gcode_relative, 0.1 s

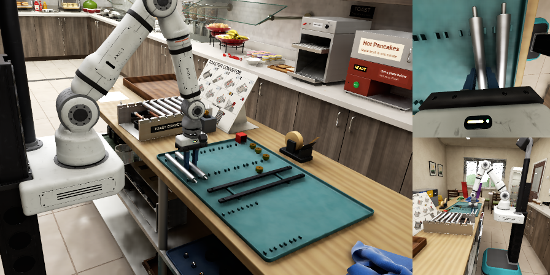R 438 -37 17, 0 0 -100, -100 -2 0, 22. Base. Camera -152 -1054 635, 50 77 -39, 85 -52 6

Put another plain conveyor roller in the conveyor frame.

G91 G1 X0.0 Y0.0 Z6.9 A0.0 B0.0 C0.0 S0.1
